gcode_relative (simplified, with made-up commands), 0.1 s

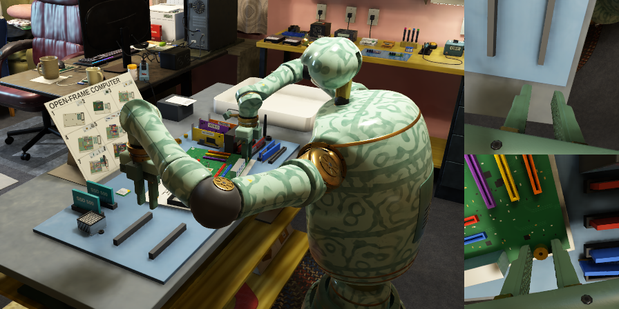R 458 -154 869, 0 0 -100, 11 -99 0, 25. L 437 417 1002, -1 0 -100, -100 6 1, 26. Base. Camera -182 1174 1595, 42 -80 -44, -88 -47 2

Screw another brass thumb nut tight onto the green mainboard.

T1 G91 G1 X0.0 Y0.0 Z0.0 A0.0 B0.0 C0.0 S11.1
